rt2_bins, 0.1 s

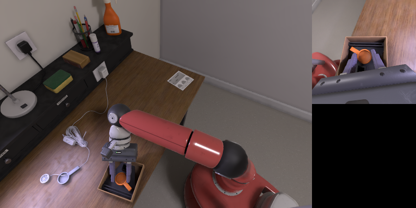R 376 402 28, -46 52 -72, 75 66 0, 42. Camera 188 413 662, 41 -41 -81, -72 -69 -1

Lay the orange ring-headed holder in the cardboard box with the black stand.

0 128 128 128 128 128 128 167
